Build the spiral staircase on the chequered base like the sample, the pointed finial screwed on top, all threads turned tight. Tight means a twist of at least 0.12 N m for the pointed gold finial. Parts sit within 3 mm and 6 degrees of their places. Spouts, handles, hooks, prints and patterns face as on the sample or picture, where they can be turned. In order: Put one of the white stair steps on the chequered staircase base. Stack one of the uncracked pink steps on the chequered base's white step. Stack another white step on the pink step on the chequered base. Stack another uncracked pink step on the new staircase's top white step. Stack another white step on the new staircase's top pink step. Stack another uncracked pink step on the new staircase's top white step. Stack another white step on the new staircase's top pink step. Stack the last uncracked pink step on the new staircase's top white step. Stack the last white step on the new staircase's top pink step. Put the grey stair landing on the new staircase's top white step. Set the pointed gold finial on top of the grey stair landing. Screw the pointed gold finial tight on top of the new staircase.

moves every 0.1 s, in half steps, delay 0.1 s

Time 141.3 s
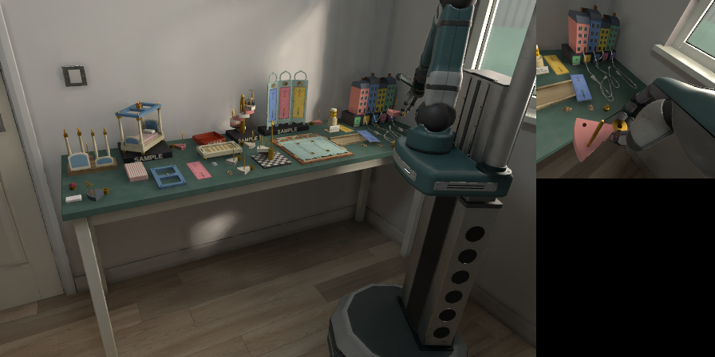C527 R651608641472594522559499580017t515528625i520561626m504559626e642497544

B573501500
B573501500
B573501500
B572501500
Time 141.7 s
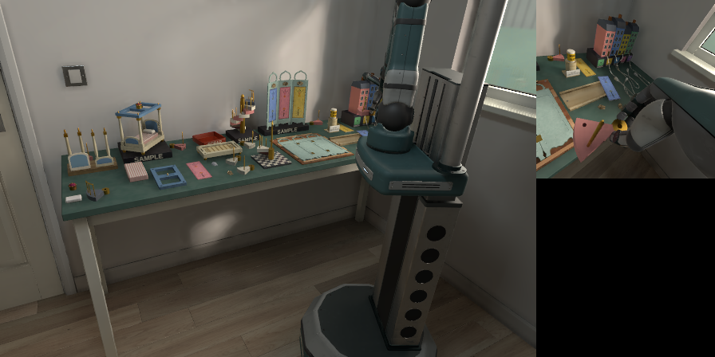C527 R618608640472594522559499581017t515528625i520561626m504559626e610497543

B571501500
B570500499
B568500499
B566500501
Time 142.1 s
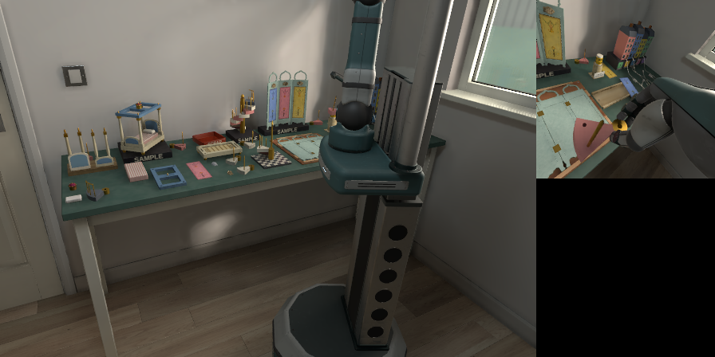C527 R586608638472594522559499581017t515528625i520561626m504559626e578497542

B563501502
B561501501
B557500500
B554500499
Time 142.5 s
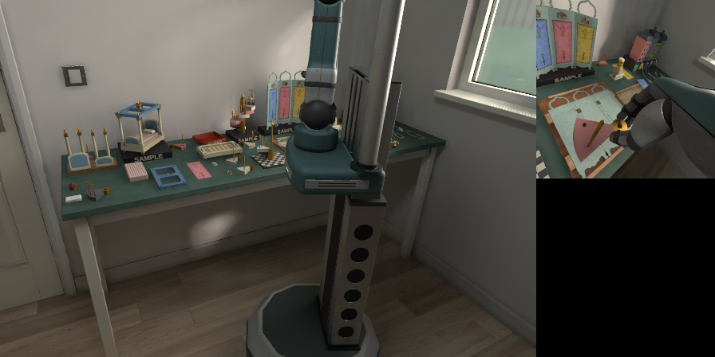C527 R558608637472594522558499581017t515528625i520561626m504559626e550497541

B550500501
B545500501
B541500501
B536500501
